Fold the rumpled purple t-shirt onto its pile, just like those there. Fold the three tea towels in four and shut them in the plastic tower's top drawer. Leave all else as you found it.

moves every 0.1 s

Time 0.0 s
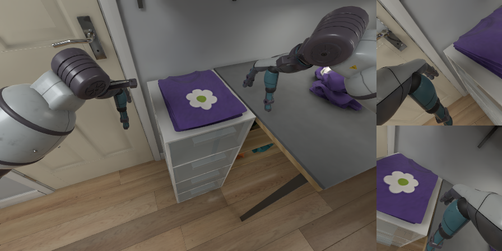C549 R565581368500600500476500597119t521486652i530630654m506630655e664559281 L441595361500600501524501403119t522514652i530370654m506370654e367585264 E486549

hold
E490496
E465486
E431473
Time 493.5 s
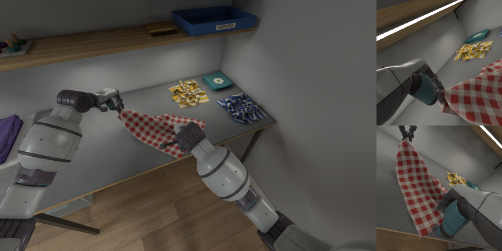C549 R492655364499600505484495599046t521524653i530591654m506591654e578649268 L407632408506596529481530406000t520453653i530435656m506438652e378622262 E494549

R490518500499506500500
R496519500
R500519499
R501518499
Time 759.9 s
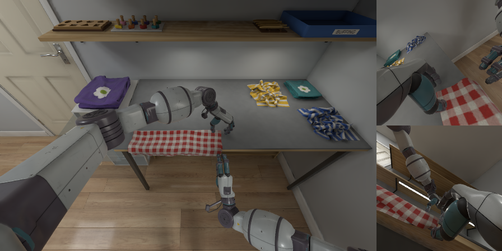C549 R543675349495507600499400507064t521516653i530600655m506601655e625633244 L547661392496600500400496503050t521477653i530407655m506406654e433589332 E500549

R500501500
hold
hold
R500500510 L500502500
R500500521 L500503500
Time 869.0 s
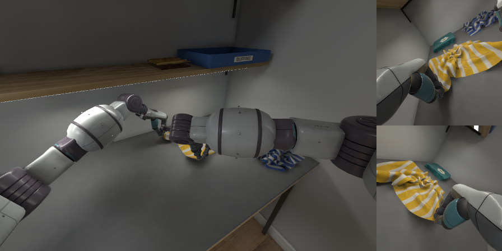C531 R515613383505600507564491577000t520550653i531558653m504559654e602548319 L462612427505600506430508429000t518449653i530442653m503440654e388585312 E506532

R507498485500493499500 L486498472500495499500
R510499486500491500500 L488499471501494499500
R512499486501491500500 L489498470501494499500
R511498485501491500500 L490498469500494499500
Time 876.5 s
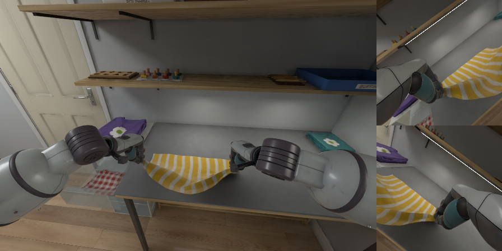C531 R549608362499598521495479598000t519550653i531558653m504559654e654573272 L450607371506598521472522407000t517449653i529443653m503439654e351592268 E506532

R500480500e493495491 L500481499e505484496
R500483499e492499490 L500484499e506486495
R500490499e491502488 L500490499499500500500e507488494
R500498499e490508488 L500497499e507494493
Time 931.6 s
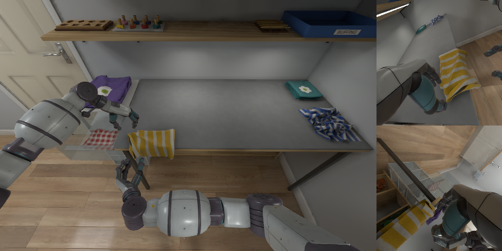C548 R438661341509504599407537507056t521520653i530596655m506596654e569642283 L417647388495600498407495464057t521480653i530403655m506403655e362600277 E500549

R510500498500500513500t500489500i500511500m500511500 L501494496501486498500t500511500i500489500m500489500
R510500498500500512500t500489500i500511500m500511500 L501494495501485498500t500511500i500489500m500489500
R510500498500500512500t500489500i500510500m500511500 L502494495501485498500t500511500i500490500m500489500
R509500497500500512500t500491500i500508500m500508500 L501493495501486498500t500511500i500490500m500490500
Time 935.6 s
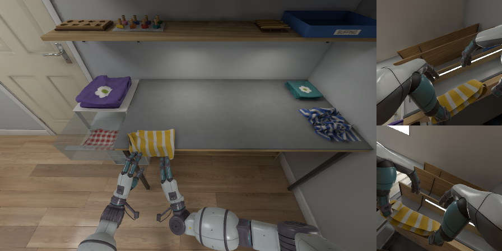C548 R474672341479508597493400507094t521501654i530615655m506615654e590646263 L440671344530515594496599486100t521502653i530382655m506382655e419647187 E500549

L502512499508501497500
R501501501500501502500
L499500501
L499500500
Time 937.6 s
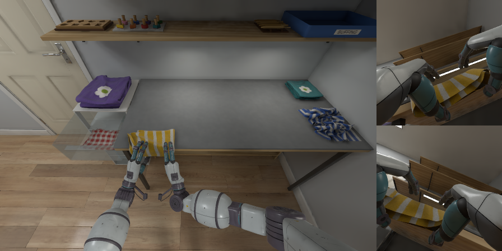C548 R475673364479507598498400507094t521501654i530615655m506615654e582644274 L443674366531507595498600493100t521502653i530382655m506382655e423653211 E500549

R501500519 L501500516
R501500518 L501500516
R500500511 L500500510
hold
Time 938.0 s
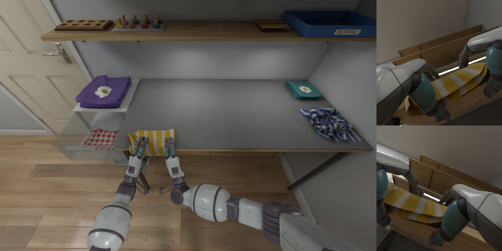C549 R475673371479507598498400507094t521501654i530615655m506615654e580643277 L444674372531507595498600493100t521502653i530382655m506382655e423654217 E500549

hold
hold
hold
hold
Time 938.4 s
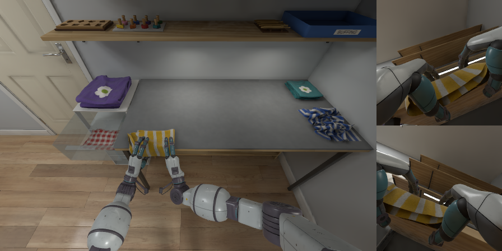C548 R475673371479507598498400507094t521501654i530615655m506615654e580643277 L444674372531507595498600493100t521502653i530382655m506382655e423654217 E500549

Rm500499500 L500499500t500499500m500501500
Rt500503500i500497500m500495500 Lt500495500i500504500m500504500
R500499499t500507500i500493500m500492500 Lt500492500i500507500m500508500
Rt500509500i500490500m500490500 L500499500t500490500i500510500m500510500
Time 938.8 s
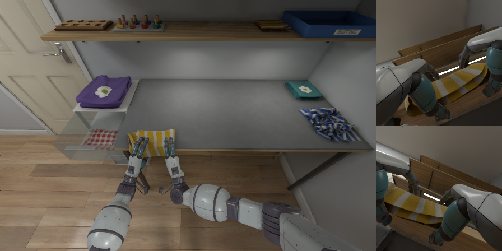C548 R475673371479507598498400507087t521504654i530612655m506610654e580643277 L444673372531507595498600493091t521498653i530386655m506386655e423654217 E500549

Rt500510500i500489500m500490500 L500498500t500489500i500510500m500510500
Rt500510500i500496500m500495500 Lt500489500i500510500m500510500
Rt500502500i500496500m500496500 L500498499t500501500i500499500m500501500
R500499500t500502500i500497500 Lt500491500i500506500m500504500
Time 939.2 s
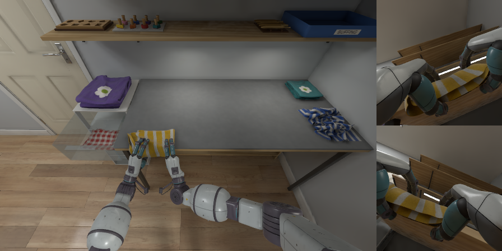C548 R475673371479507598498400507067t521514654i530603655m506601655e580643277 L444673371531507595498600493070t521487653i530396655m506397655e423654216 E500549

Rt500499500i500499500m500499500 Lt500501500i500501500m500502500
Rt500508499i500496499m500497499 L500499500t500496500i500504500m500505500
R500500499t500500499i500499500m500499500 L500498500t500497500i500503500m500502500
Rt500500499 L500498499t501483498i500511499m500505499
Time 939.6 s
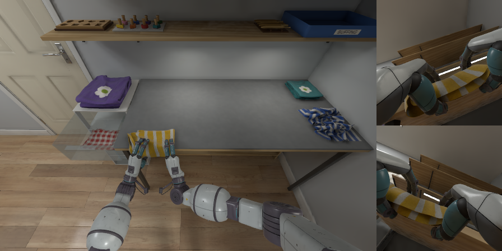C548 R475673371479507598498400507060t522518653i530599654m506599654e580643277 L444672371531507595498600493063t521484653i530400655m506400655e423654216 E500549

Rt500499500 Lt500501500i500501500m500501500
R500499500 L500499499t500503500i500499500
Lm500499500
R500499499 L500499499t500502500
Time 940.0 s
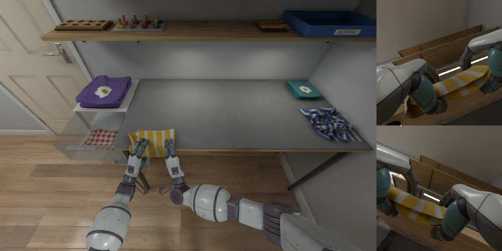C548 R475673371479507598498400507063t522517653i530600655m506599655e581643277 L444672371531507595498600493059t521482653i530402655m506402655e423654216 E500549

R500499495 L500499495
R500499490 L500499490
R500499487 L500499486
R500499486 L499498486
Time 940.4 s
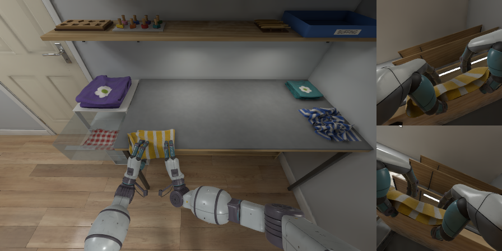C548 R475672367479507597498400507062t522517653i530600655m506599655e582643275 L444671367531507595498600493060t521482653i530402655m506402654e422653212 E500549

R500497489 L499497489
R500497493 L500497493
R500495496 L500495496
R500495497 L500495498
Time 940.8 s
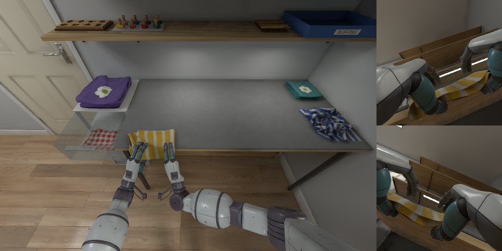C548 R475671363479507598498400507062t522517653i530600655m506599655e584643273 L444670364531507595498600493060t521482653i530402655m506402654e422652208 E500549

hold
R500499499 L500499499
hold
hold
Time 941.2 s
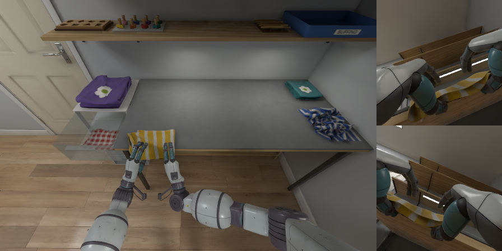C548 R475670363479507598498400507062t522517653i530600655m506599655e584643273 L443669363531507595498600493060t521482653i530402655m506402654e422652207 E500549

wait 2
R500499500t500503500i500497500m500497500 Lt500497500i500503500m500503500
Rt500505500i500495500m500495500 L500499500t500493500i500507500m500506500
R500499500t500505500i500495500m500495500 Lt500490500i500509500m500509500
R500499499t500504500i500495500m500495500 L500499499t500489500i500510500m500510500
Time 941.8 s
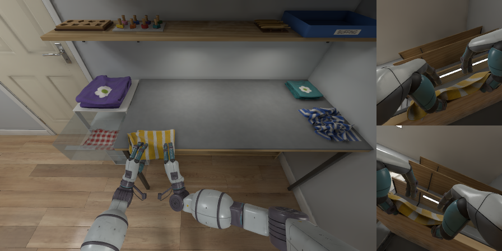C548 R475669363479507598498400507053t522521653i530595655m506594654e584643273 L443669363531507595498600493044t521474653i530410655m506409654e422652207 E500549

R500499499t500504500i500494500m500495500 L500499499t500490500i500511500m500511500
R500499499i500494500m500495500 L500498499t500502500i500511500m500511500
Rt500503500i500494500m500495500 Li500506500m500506500
R500499499t500503500i500494500m500495500 L500498499i500505500m500505500
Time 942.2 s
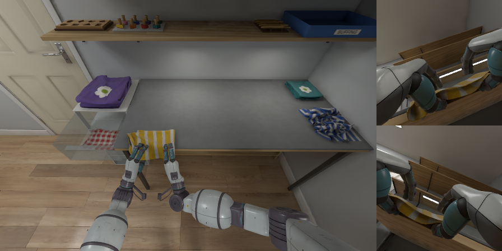C548 R475669362479507598498400507042t522525653i530587655m506588654e585643273 L444668363531507595498600493034t521476654i530421655m506421654e422652207 E500549

R500499499t500504500i500494500m500495500 L500499499t500494499i500503499m500501500
Ri500494500m500495500 L500499499t501482497i500510497m500504498
R500499500t499504500i500494500m500495500 L500499499t503469492i500517493m500508496
Rt499504500i500494500m500495500 L500499499t500501501i500498501m500502501
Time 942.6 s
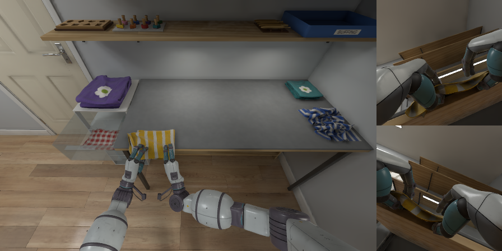C548 R475669362479507598498400507031t521529653i529579655m506581655e585643273 L444668363531507595498600493004t523455649i530434651m506427652e422652206 E500549

R500499499t500504500i500494500m500495500 L500498500t499508503i500492503
R500499499t500505500i500494500m500495500 Lt499501501i500497501m500499501
R500499499t500505500i500494500m500495500 L500499499t502478494i500513496m500506497
Rt500505500i500493500m500495500 L500499499t500499501i500498501m500499500
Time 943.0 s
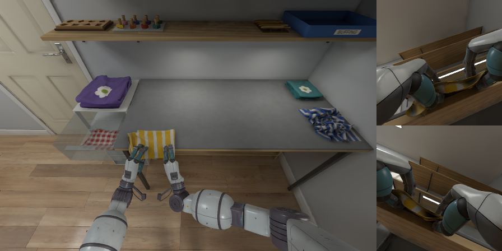C548 R475668362479507598498400507019t521534653i529572655m506575655e585643273 L444667362531507595498600493002t522453650i530433652m506429653e421652206 E500549

R500499499t500505500i500493500m500495500 L500498499t499504502
R500498499t500505500i500493499m500495500 Lt500498500i500499500m500500501
Rt500505500i500493499m500495500 Lt500501501i500497501m500498501
R500499500t500505500i500494499m500494500 L500499500
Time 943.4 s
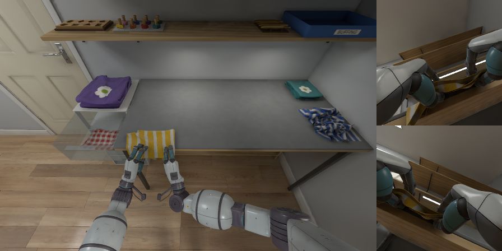C548 R475668362479507598498400507006t522540653i529564655m506569655e586643273 L443667362531507595498600493011t522457653i530426654m506425654e421652205 E500549

R500499500t500505500m500494500 L500499499
R500499499t500505500m500494500 L500499499i500499500
Rt500507499m500494499 Lt500501500
Rt500504499m500498499
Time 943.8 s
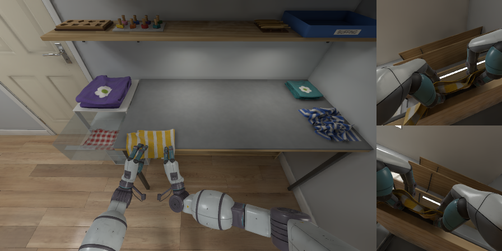C548 R475667361479507598498400507002t522542654i530564655m506564656e586643273 L444666362531507595498600493015t521460653i530424655m506424655e421652205 E500549

Rt501518494i500488495m500494496
Rt503531488i499478491m501489494
Rt504540482i498472486m501485492
hold
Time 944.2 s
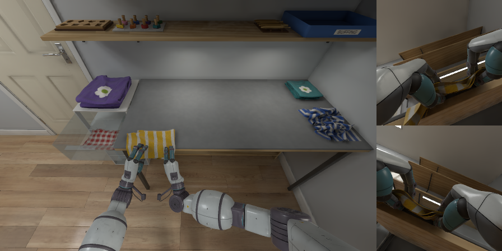C548 R475667361479507598498400507000t522543654i529563655m503562654e586643273 L444666362531507595498600493016t521460653i530424655m506424655e421652205 E500549

Rt505541482
hold
hold
Rt505541482m504486493
hold
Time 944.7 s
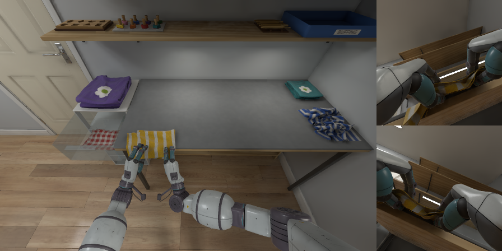C548 R475667361479507597498400507000t522543654i530563655m503563655e586643273 L444666362531507595498600493016t521460653i530424655m506424655e421652205 E500549

hold
hold
hold
hold
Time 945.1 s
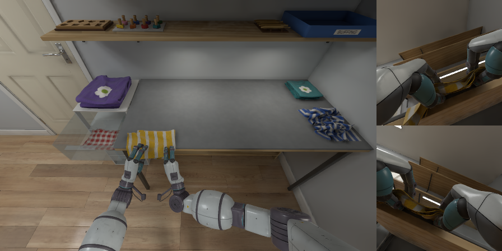C548 R475667361479507598498400507000t522544654i530564655m503563655e586643273 L444666362531507595498600493016t521460653i530424655m506424655e421652205 E500549

hold
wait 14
L495500500500499500500
L490500500500498500500
L488500500500497500500
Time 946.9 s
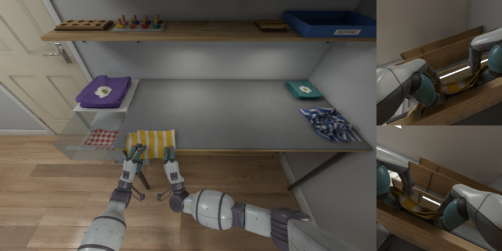C548 R475667361479507598498400507000t522544654i530564655m503563655e586643273 L441666362529507595498600493016t521460653i530424655m506424655e421652205 E500549

L488500500
L488500500500498500500
L488500500500497500500
L489501500
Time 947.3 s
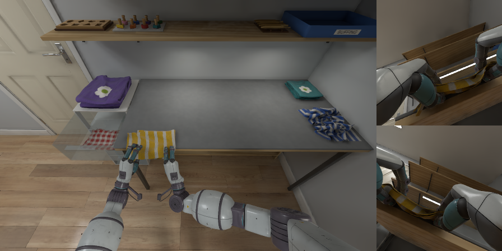C548 R475667361479507598498400507000t522544654i530564655m503563655e586643273 L436666362526507596499600493016t521460653i530424655m506424655e421652204 E500549

L489500500500498500500
L488500500500497500500
L488500500500497500500
L488500500500498500500
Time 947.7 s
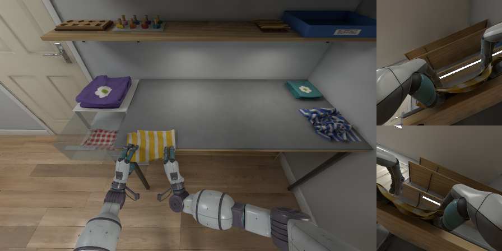C548 R475667361479507598498400507000t522544654i530564655m503563655e586643273 L430666362522507597499600493016t521460653i530424655m506424655e421651204 E500549

L488500501500498500500
L488501500500497500500
L488500500500496500500e508502498
L489500500500496500500
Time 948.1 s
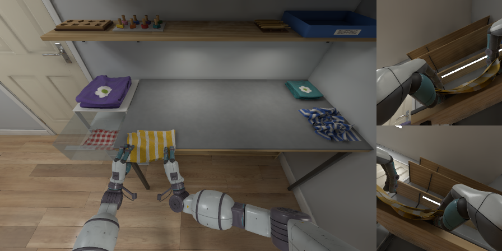C548 R475667361479507598498400507000t522544654i530564655m503563655e586643272 L425666362518507598499600493016t521460653i530424655m506424655e422652203 E500549

L489500500500496500500
L488500500500495500500
L488500500500495500500
L488500500500496500500
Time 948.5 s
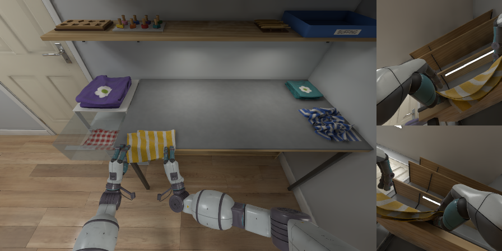C548 R475667361479507598498400507000t522544654i530564655m503563655e586643273 L420666362512507599500600493016t521460653i530424655m506424655e424652203 E500549

L488500500500496500500e496499500
L493500500
R500500500
hold
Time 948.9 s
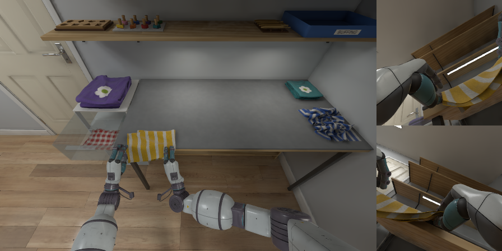C548 R475667361479507598498400507000t522544654i530564655m503563655e586643273 L417666362509507599500600493016t521460653i530424655m506424655e423652202 E500549

hold
hold
hold
hold
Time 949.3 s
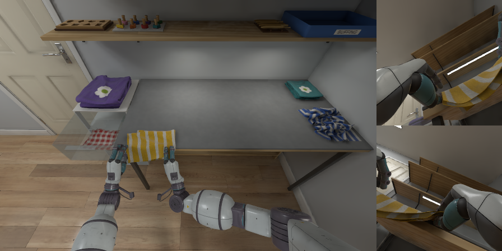C548 R475667361479507598498400507000t522544654i530564655m503563655e586643273 L417666362509507599500600493016t521460653i530424655m506424655e423652202 E500549

hold
hold
hold
hold
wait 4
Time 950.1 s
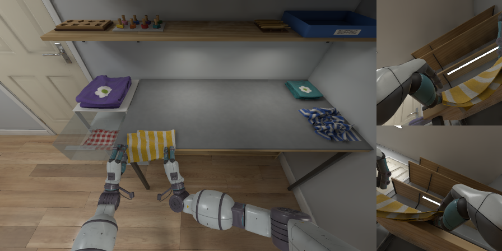C548 R475667361479507598498400507000t522544654i530564655m503563655e586643273 L417666362509507599500600493016t521460653i530424655m506424655e423652202 E500549

L493494500t500501500i500499500m500499500
L487487499499500500500t500505500i500495500m500495500
L487481500494500501500t500508500i500492500m500492500
L493479502489501501500t500508500i500492500m500492500
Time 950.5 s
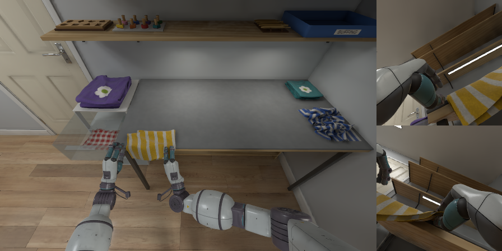C549 R475667361479507598498400507000t522544654i530564655m503563655e586643272 L413662362509511599500599489025t521464653i530420655m506419655e419650200 E500549

L497477505487501501500
L501477506487501502500
L504479507487501502500
L507481509487501501500
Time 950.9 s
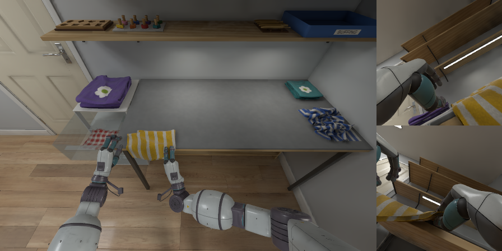C548 R475667361479507598498400507000t522544654i530564655m503563655e586643273 L413653364510529595497596471034t521469653i530415655m506414655e410646194 E500549

L512485511486501501500
L516488512485500502500
L520491513485500502500
L524493514485500501500
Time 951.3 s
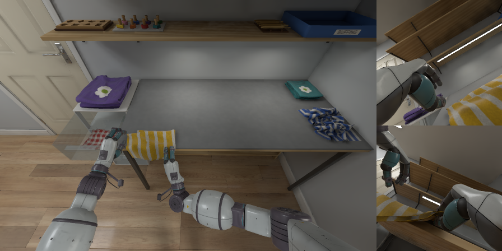C548 R475667361479507598498400507000t522544654i530564655m503563655e586643273 L420648369510549587495587451035t521469653i530415655m506414655e403644197 E500549

L524493515485500502500
L524494515485500502500
L524494515486500502500
L524494515486501502500
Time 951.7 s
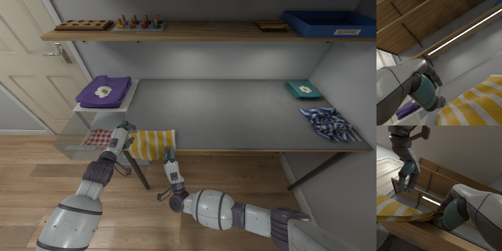C548 R475667361479507598498400507000t522544654i530564655m503563655e586643273 L430647375508567574494575434035t521469653i530415655m506414655e399644207 E500549

L524495514485501502500
L524497513484500501500
L525500512485500501500
L527502510485501502500
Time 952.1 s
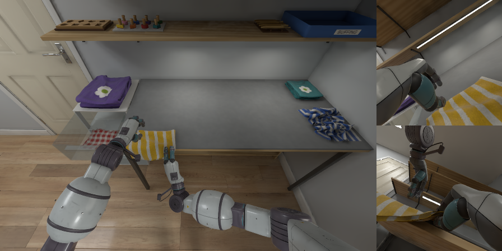C548 R475667361479507598498400507000t522544654i530564655m503563655e586643272 L440646381506581558492558419035t521469653i530415655m506414655e397645222 E500549

L527504509484501502500e501499540
L526505508484500502500e505499541
L526506508484500501500
L527507507484500501500
